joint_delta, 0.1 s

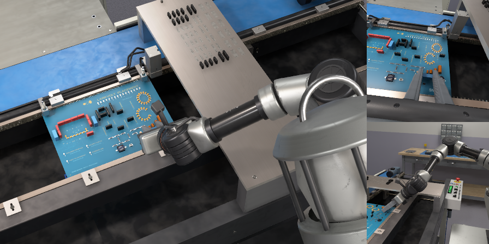R joints -150 -75 -118 109 -139 59 -75, 661 132 164, 73 -1 -68, -1 -100 0, 25. Torso joints 273. Camera -241 442 1441, 55 -24 -80, -42 -91 -1

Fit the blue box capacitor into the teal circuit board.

R499499499500499501501498
